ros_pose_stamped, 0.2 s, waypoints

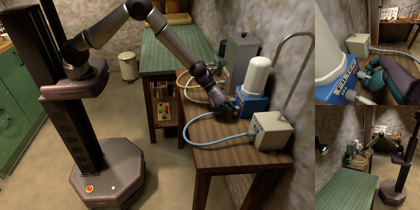R 741 -158 847, 64 0 -77, 0 -100 0, 12, tips 14 30 124, 24 59 125, 8 55 125, -9 40 60, -21 40 55. Base. Camera 434 -796 1402, -3 78 -62, 100 -2 -7
pose: {position: {x: 0.7408, y: -0.1585, z: 0.8469}, orientation: {x: 0.941, y: -0.001, z: 0.339, w: 0.002}}
gripper: {position: 0.0123}
thumb: {thumb_x: 0.0143, thumb_y: 0.0297, thumb_z: 0.1240}
index: {index_x: 0.0238, index_y: 0.0591, index_z: 0.1252}
middle: {middle_x: 0.0080, middle_y: 0.0550, middle_z: 0.1254}
ring: {ring_x: -0.0094, ring_y: 0.0402, ring_z: 0.0601}
little: {little_x: -0.0210, little_y: 0.0395, little_z: 0.0546}
base: {forward: 0.0000, left: 0.0000, turn_left: 0.000}

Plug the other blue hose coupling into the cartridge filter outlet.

pose: {position: {x: 0.7551, y: -0.1546, z: 0.8492}, orientation: {x: 0.941, y: -0.024, z: 0.338, w: 0.010}}
gripper: {position: 0.0003}
thumb: {thumb_x: 0.0212, thumb_y: 0.0765, thumb_z: 0.0981}
index: {index_x: 0.0191, index_y: 0.0347, index_z: 0.1137}
middle: {middle_x: 0.0039, middle_y: 0.0315, middle_z: 0.1109}
ring: {ring_x: -0.0100, ring_y: 0.0407, ring_z: 0.0573}
little: {little_x: -0.0208, little_y: 0.0397, little_z: 0.0531}
base: {forward: -0.0001, left: 0.0000, turn_left: 0.000}
